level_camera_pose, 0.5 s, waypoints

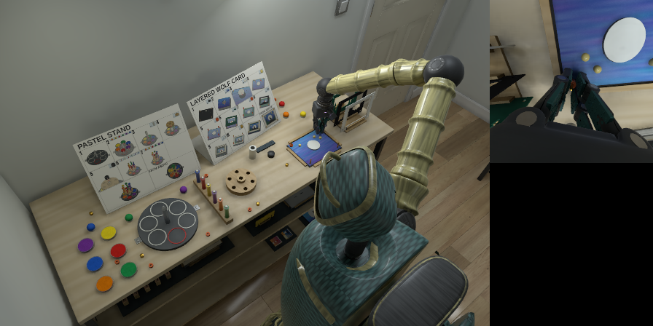R 348 1231 1276, 0 100 -1, -97 0 -23, 10. Base. Camera 1257, 0 76 65, 100 0 0
R587808569500600499403500477010 B500500500

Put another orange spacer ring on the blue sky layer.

R587808569500600500403500477025
